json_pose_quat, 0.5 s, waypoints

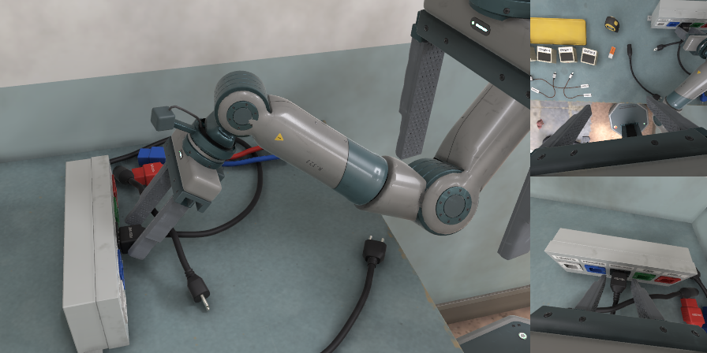R 821 -299 58, 61 -11 -78, -17 -99 0, 58. L 599 59 349, 0 0 -100, 0 -100 0, 128. Camera 908 330 666, -33 -70 -63, -91 41 1
{"right": {"position": [0.821, -0.299, 0.058], "rotation": [0.028, 0.941, -0.082, 0.328], "gripper": 0.058}, "left": {"position": [0.599, 0.059, 0.349], "rotation": [0.000, 1.000, 0.000, 0.000], "gripper": 0.128}}

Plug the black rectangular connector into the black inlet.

{"right": {"position": [0.796, -0.294, 0.113], "rotation": [0.027, 0.941, -0.081, 0.327]}, "left": {"position": [0.600, 0.058, 0.348]}}
